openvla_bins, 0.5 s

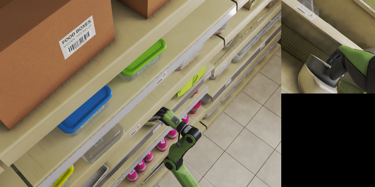R 89 117 1653, -62 -17 77, -45 -72 -52, 5, tips 17 36 123, 21 57 125, 8 55 125, -12 61 121. Camera 1579, -1 -52 -86

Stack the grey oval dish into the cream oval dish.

128 130 132 128 128 128 0 127 122 133 129 133 131 128 131 130 128 133 129
